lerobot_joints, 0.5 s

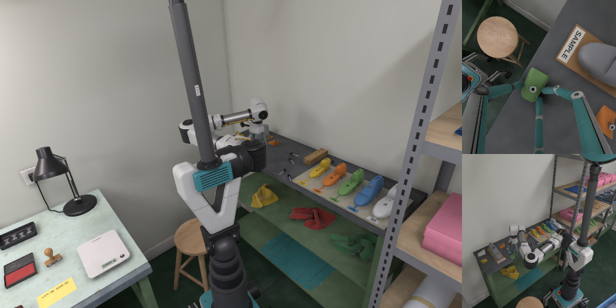R joints 98 -21 83 131 92 100 150, 443 -447 3, 12 4 -99, 18 -98 -2, 34, tips 0 -43 200, 12 7 201, -11 7 200. Torso joints 237. Base. Camera -764 304 813, 78 -39 -49, -49 -87 -9
{"j1.pos": 98.1, "j2.pos": -21.3, "j3.pos": 83.3, "j4.pos": 131.3, "j5.pos": 91.8, "j6.pos": 99.7, "j7.pos": 150.2, "grip.pos": 19, "thumb_x.pos": 0.0, "thumb_y.pos": -42.9, "thumb_z.pos": 199.7, "index_x.pos": 11.9, "index_y.pos": 7.2, "index_z.pos": 200.7, "middle_x.pos": -11.1, "middle_y.pos": 7.1, "middle_z.pos": 200.2, "t1.pos": 237.2, "forward.pos": 0.0, "left.pos": 0.0, "turn_left.pos": 0.0}

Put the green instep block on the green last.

{"j1.pos": 98.1, "j2.pos": -21.3, "j3.pos": 83.3, "j4.pos": 131.3, "j5.pos": 91.8, "j6.pos": 99.7, "j7.pos": 150.2, "grip.pos": 9, "thumb_x.pos": 0.0, "thumb_y.pos": -34.1, "thumb_z.pos": 198.8, "index_x.pos": 4.7, "index_y.pos": -1.7, "index_z.pos": 197.5, "middle_x.pos": -4.4, "middle_y.pos": 0.0, "middle_z.pos": 197.6, "t1.pos": 237.2, "forward.pos": 0.0, "left.pos": -0.1, "turn_left.pos": 0.0}
